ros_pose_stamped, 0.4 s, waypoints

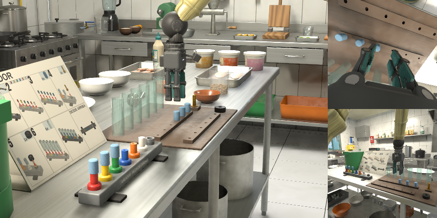R 645 -455 995, -1 1 -100, 40 92 1, 41. Base. Camera 803 1324 1388, -6 -97 -24, -100 7 -1
pose: {position: {x: 0.6448, y: -0.4550, z: 0.9952}, orientation: {x: -0.202, y: -0.979, z: -0.006, w: 0.005}}
gripper: {position: 0.0412}
base: {forward: 0.0000, left: 0.0000, turn_left: 0.000}

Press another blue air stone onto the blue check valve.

pose: {position: {x: 0.6391, y: -0.4717, z: 0.9688}, orientation: {x: -0.202, y: -0.979, z: -0.003, w: 0.003}}
base: {forward: 0.0001, left: 0.0000, turn_left: 0.000}
